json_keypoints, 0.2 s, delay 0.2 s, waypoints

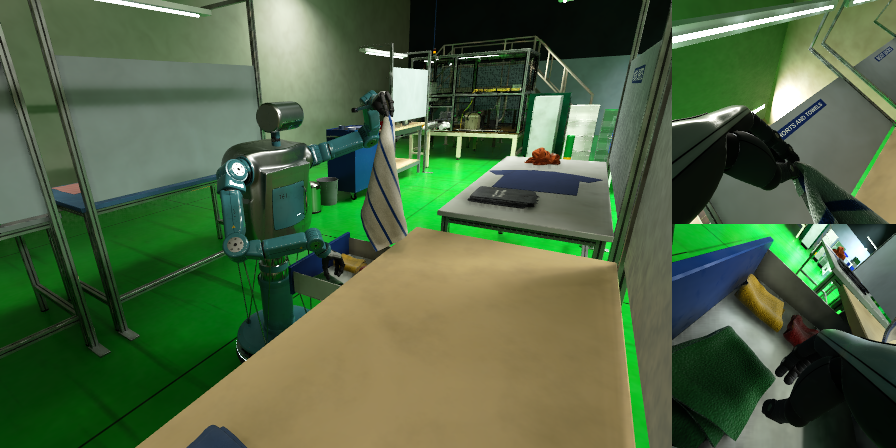R 422 -60 728, 0 0 -100, 14 99 0, 33, tips 15 23 124, 21 71 125, 4 71 125. L 552 151 1353, 63 -44 -64, -53 37 -76, 0, tips 14 -38 124, 22 -51 126, 4 -48 125. Base. Camera 1255 -1108 1435, -57 75 -34, 80 60 -3
{"right": {"points": [422.5, -59.9, 847.7, 418.5, -86.1, 727.7, 426.1, -33.5, 727.7], "thumb": [15.2, 22.9, 124.2], "index": [21.3, 71.0, 125.4], "middle": [4.0, 70.9, 125.0]}, "left": {"points": [477.3, 204.0, 1430.8, 547.2, 155.1, 1345.8, 557.7, 147.7, 1361.1], "thumb": [14.0, -37.9, 124.3], "index": [22.2, -50.6, 125.7], "middle": [4.5, -48.5, 125.5]}, "base": [0.0, 0.0, 0.000]}

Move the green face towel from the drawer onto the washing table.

{"right": {"points": [422.3, -60.0, 825.7, 418.5, -86.2, 705.7, 426.1, -33.5, 705.8], "thumb": [15.4, 22.7, 124.2], "index": [21.2, 71.1, 125.4], "middle": [4.0, 71.0, 125.0]}, "left": {"points": [479.0, 209.2, 1430.8, 549.1, 160.6, 1345.8, 559.7, 153.2, 1361.1], "thumb": [20.8, -75.9, 103.3], "index": [17.5, -24.0, 110.8], "middle": [5.1, -34.8, 117.0]}, "base": [0.1, -0.2, 0.000]}
